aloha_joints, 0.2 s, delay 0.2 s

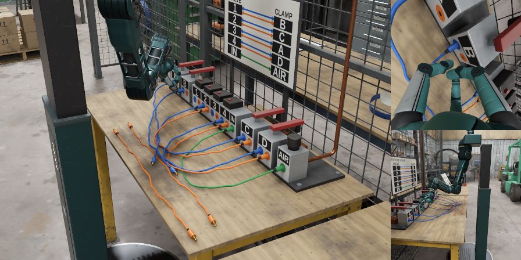R joints -51 15 103 16 -86 102, 401 358 910, 53 4 -85, 47 -84 26, 10, tips 0 -14 152, -10 -6 133, -13 7 152. Torso joints 717. Base. Camera -299 -1374 1605, 37 82 -44, 91 -42 -2
[-0.893, 0.267, 1.794, 0.284, -1.508, 1.775, 0.07, 0.000, -0.014, 0.152, -0.010, -0.006, 0.133, -0.013, 0.007, 0.152, 0.717, 0.000, 0.000, 0.000]

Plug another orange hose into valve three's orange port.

[-0.781, 0.117, 2.106, 0.235, -1.652, 1.887, 0.07, 0.000, -0.015, 0.152, -0.009, -0.005, 0.134, -0.013, 0.007, 0.152, 0.717, 0.000, 0.000, 0.000]
